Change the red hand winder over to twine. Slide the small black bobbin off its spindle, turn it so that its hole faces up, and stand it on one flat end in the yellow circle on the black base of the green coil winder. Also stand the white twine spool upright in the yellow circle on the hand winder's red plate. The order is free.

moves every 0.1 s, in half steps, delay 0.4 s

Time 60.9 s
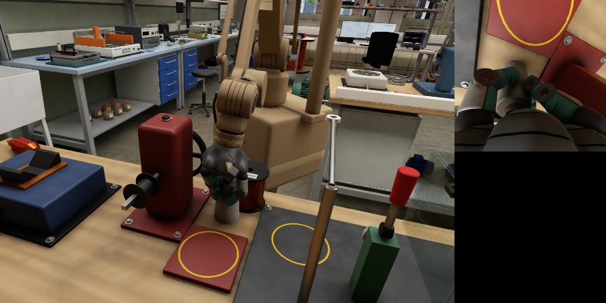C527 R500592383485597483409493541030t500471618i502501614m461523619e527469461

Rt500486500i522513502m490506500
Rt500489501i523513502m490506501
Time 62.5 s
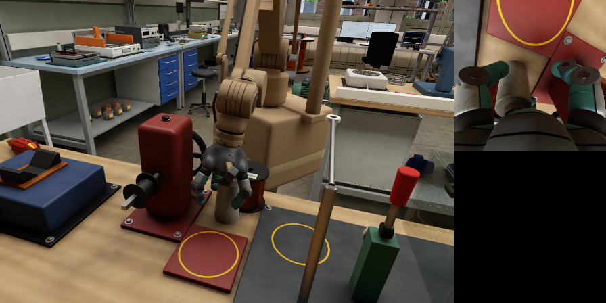C527 R500592383485597483409493541076t500455620i539523620m452528620e527469461

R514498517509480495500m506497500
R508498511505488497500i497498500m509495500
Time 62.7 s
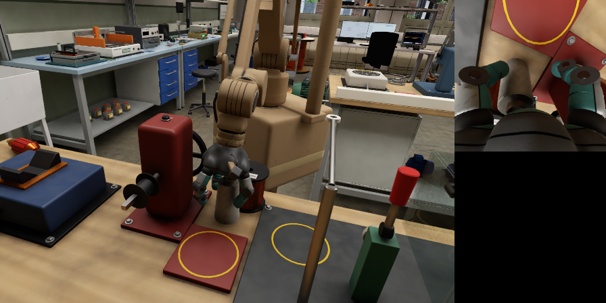C527 R502592384487598485407493535075t500455620i539523620m454527620e527469461

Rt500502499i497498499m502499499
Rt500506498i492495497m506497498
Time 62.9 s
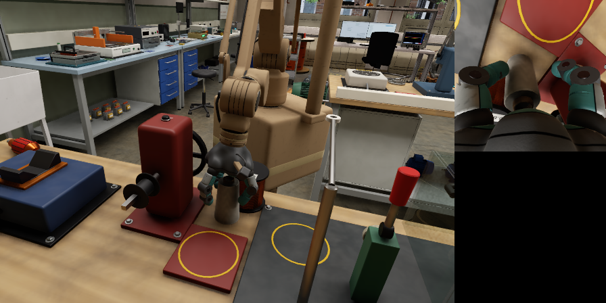C527 R504592386489599487404493527074t500455620i539523620m455526620e527468462

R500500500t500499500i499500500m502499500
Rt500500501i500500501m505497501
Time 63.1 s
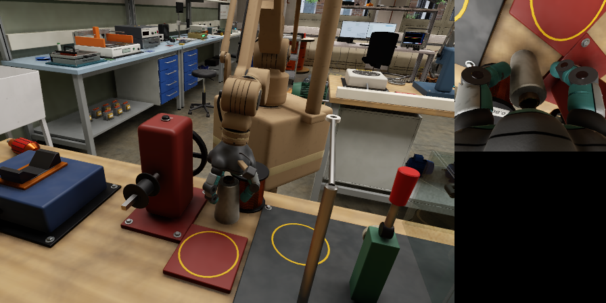C527 R506592388491599490402494519069t500459620i537521620m457525620e528468462

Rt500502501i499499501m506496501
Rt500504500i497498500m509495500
